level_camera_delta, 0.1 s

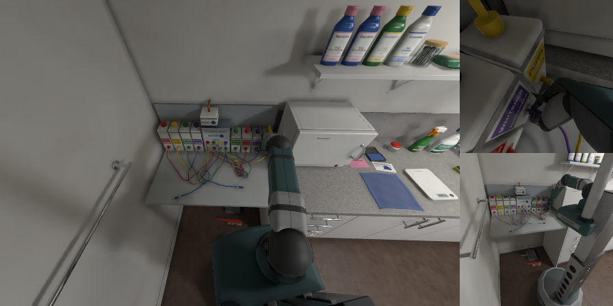R 207 884 795, -53 64 56, 80 60 7, 0, tips 9 39 122, 15 62 126, 6 46 63. Base. Head -10 49. Camera 1790, 0 76 65, 100 0 0

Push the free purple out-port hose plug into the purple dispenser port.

R497497509501500500499t511538478i509456473m500500499 B500500500
